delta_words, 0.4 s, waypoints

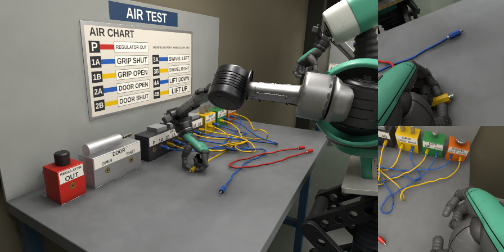R 526 121 1262, -7 90 -44, -65 29 70, 20, tips 16 22 106, 17 72 108, 6 43 74, -10 40 66, -22 40 59. L 15 407 870, -15 95 -27, -89 -1 46, 2, tips 18 -33 106, 18 -57 107, 6 -43 73, -10 -41 66, -22 -39 59. Base. Camera 404, 0 27 96, 100 0 0

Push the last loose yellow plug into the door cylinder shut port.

R right 0 tipaway 0 open 1t500499500i500500500m500500500r500500500l500500500 L right 1 up 26 close 2t503476485i505521485m500500496r500500496l501499496 B500500500
